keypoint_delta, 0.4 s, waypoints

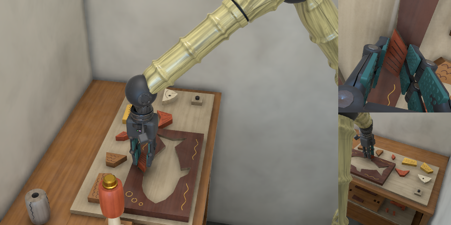R -72 826 927, 0 100 0, -98 0 20, 29. Base. Camera 906, 0 58 81, 100 0 0

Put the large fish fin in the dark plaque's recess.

R499508501492501501509501498 B500500500
